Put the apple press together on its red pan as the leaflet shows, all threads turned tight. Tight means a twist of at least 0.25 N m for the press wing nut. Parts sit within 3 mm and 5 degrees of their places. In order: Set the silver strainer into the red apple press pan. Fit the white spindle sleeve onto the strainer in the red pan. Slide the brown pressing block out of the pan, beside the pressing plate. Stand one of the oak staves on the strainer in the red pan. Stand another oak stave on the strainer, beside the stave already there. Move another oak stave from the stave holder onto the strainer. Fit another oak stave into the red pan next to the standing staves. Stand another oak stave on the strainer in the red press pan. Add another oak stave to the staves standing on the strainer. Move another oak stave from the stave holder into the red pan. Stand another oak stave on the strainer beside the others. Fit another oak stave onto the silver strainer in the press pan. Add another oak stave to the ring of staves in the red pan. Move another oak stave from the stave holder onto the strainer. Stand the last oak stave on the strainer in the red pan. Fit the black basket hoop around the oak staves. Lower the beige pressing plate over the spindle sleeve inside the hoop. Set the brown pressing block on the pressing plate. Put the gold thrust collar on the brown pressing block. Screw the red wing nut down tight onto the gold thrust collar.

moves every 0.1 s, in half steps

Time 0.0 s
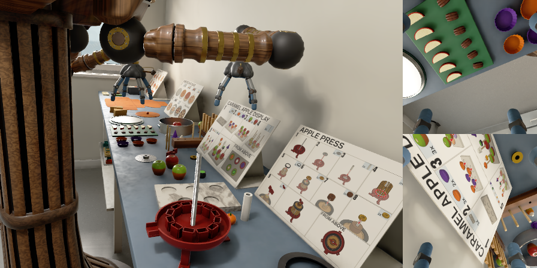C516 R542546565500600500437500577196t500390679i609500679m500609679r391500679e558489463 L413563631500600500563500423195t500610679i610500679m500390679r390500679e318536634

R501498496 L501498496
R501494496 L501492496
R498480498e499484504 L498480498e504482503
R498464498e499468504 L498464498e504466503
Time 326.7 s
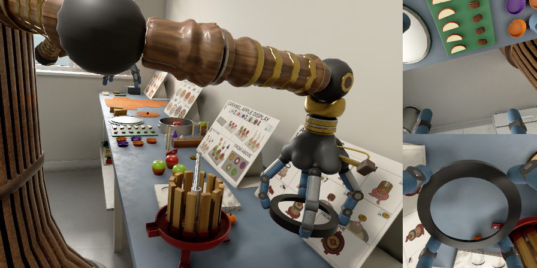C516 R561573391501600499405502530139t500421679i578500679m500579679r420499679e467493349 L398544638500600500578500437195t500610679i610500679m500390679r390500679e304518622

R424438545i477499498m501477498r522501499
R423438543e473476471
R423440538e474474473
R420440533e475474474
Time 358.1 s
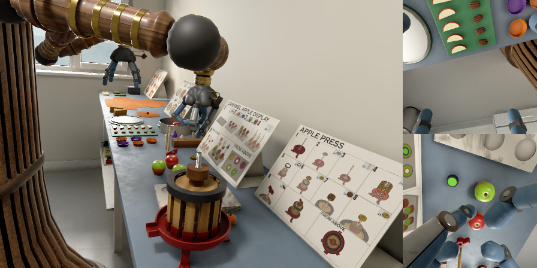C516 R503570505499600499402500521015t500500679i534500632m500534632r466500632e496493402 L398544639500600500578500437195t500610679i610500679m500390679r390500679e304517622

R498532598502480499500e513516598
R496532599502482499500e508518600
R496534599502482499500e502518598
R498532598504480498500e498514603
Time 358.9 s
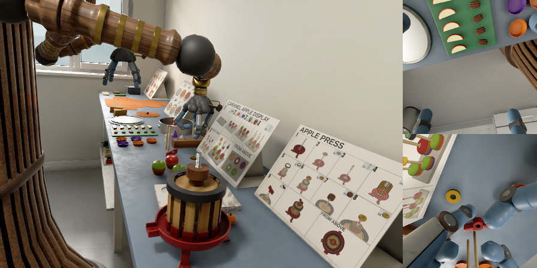C516 R502585550499600499400499491015t500500679i534500632m500534632r466500632e495499448 L398544639500600500578500437195t500610679i610500679m500390679r390500679e304517622

R499522564504486498500
R501512539504492498500
R500502513
hold
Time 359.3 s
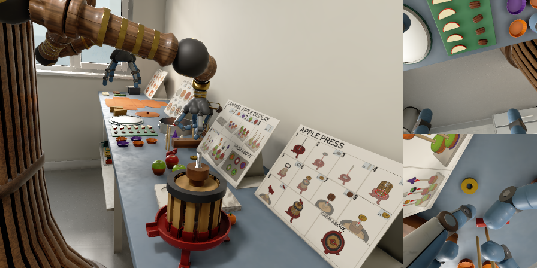C516 R502589561499600499401499483015t500500679i534500632m500534632r466500632e491501458 L398544639500600500578500437195t500610679i610500679m500390679r390500679e304517622

hold
hold
hold
R499516498
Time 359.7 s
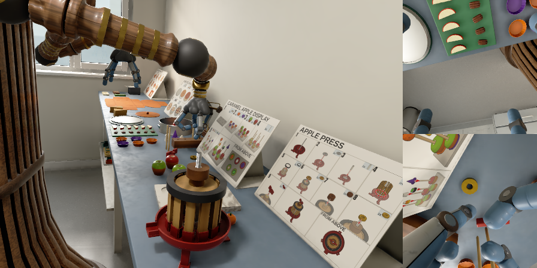C516 R502588560499600500401499484015t500500679i534500632m500534632r466500632e492501458 L398544639500600500578500437195t500610679i610500679m500390679r390500679e304518622

R499536498
R498558496
R500570496e486532513
R500564496e487526515
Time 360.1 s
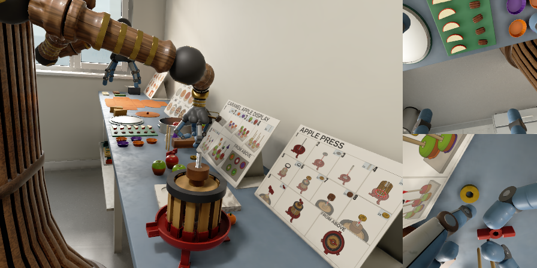C516 R502601560499600499401499484015t500500679i534500632m500534632r466500632e489507459 L398544639500600500578500437195t500610679i610500679m500390679r390500679e304518622

R499546498
R496534497501500497500
R497524499
R497516499
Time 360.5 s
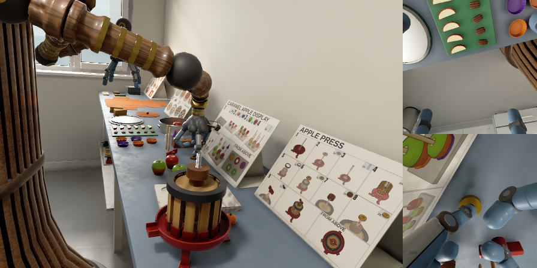C516 R502609560500600499401500484015t500500679i534500632m500534632r466500632e488511460 L398544639500600500578500437195t500610679i610500679m500390679r390500679e304517622

R498512496
R498506496
hold
hold
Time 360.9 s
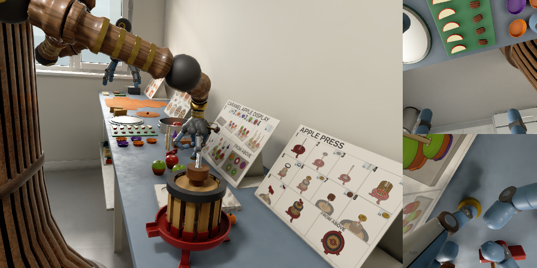C516 R502611560500600500401500484014t500501678i534500632m500534632r466500632e487512461 L398544639500600500578500437195t500610679i610500679m500390679r390500679e304517622

R496500491
R491500482t500498501
R485500472t500498501
R478500464
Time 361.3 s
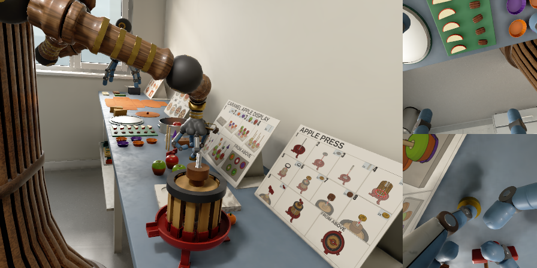C516 R501611557500600500401500484014t500501678i534500632m500534632r466500632e488513457 L398544639500600500578500437195t500610679i610500679m500390679r390500679e304517622

R479500461t500498501
R480500463e509498472
R481500469
R487500477
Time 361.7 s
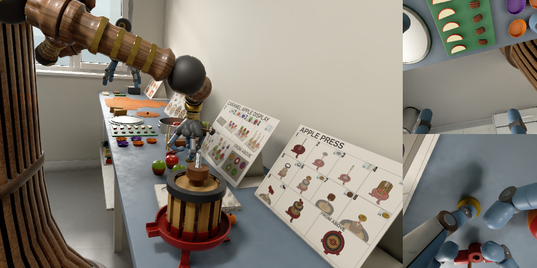C516 R497611550501600500401501484015t500500679i534500632m500534632r466500632e490513449 L398544639500600500578500437195t500610679i610500679m500390679r390500679e304518622

R491500486
hold
hold
hold
R498492496
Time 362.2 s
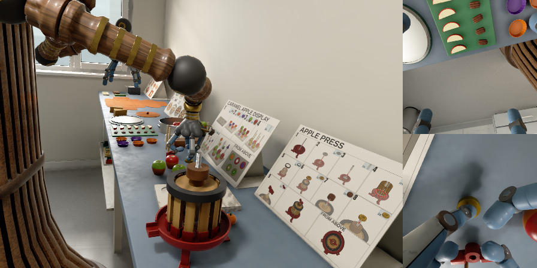C516 R496611549500600500401500484015t500500679i534500632m500534632r466500632e491513448 L398544639500600500578500437195t500610679i610500679m500390679r390500679e304518622

R498478496
R499452498500502500500
R497430499t500501500
R497416499500504500500e513460499
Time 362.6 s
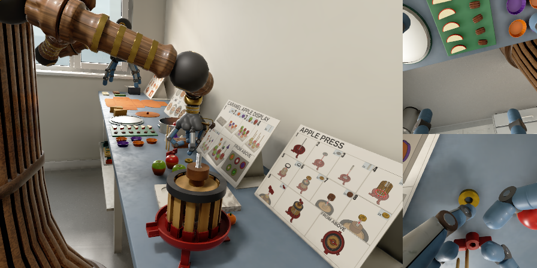C516 R496602549500600500401500485016t500499679i534500632m500534632r466500632e492509446 L398544639500600500578500437195t500610679i610500679m500390679r390500679e304518622

R497414499e513456499
R498430496500502500500e511462499
R498450496500502500500e506476504
R499474498e502488504
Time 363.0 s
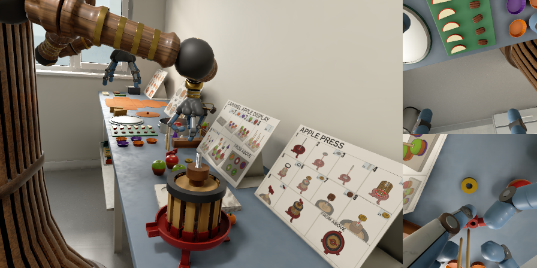C516 R496586549501600500401501487015t500500679i534500632m500534632r466500632e495501445 L398544639500600500578500437195t500610679i610500679m500390679r390500679e304518622

R497492499
R497498499
hold
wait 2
Rt500494502i502500505m500501505r498500506
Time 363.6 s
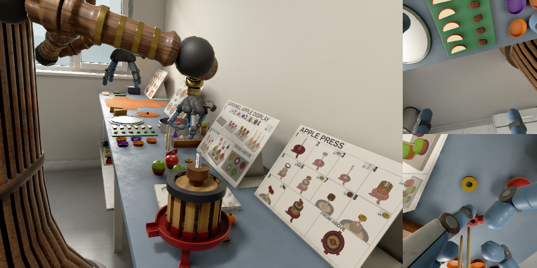C516 R496585549501600500401501487015t500500679i534500632m500534632r466500632e495500445 L398544639500600500578500437195t500610679i610500679m500390679r390500679e304517622

Rt500469510i520500529m500512525r480500530
Rt500430511i563500543m500540544r437500543
Rt500407500i593500528m500560541r407500527
Rt500422490i588500500m500558522r415500501
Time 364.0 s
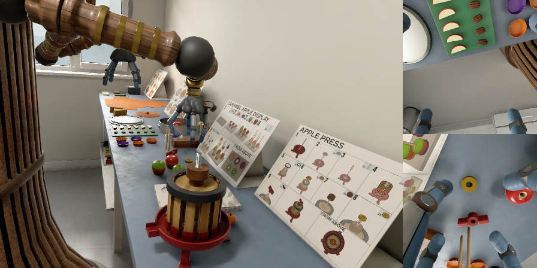C516 R496585549501600500401501487084t500453691i570500672m500556668r430500672e495500445 L398544639500600500578500437195t500610679i610500679m500390679r390500679e304517622

Rt500455488i552500485m500536505r449500486
Ri521500487m500520498r479500488
Ri510500492r491500493
Rt500497499r492500494
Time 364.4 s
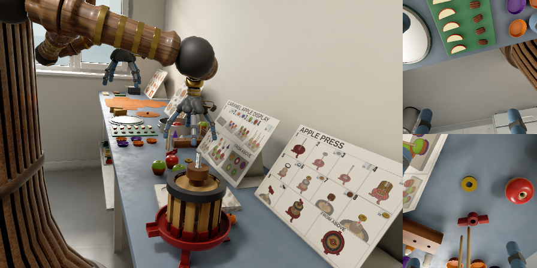C516 R496585549501600500401501487196t500391679i642500661m500608679r360500662e495500445 L398544639500600500578500437195t500610679i610500679m500390679r390500679e304517622

Rt500499500m500502500
Rt500504500m500498500
R498500496t500512500m500492500
R498504496t500512500m500488500
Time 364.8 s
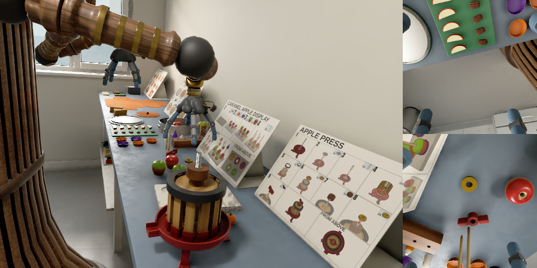C516 R496586549501600500401501487192t500395679i646500657m500606679r354500658e495500445 L398544639500600500578500437195t500610679i610500679m500390679r390500679e304517622

R499508498t500510500m500488500
R499510498500502500500t500507500m500489500
R497510499t500505500m500488500
R497510499t500505500m500488500
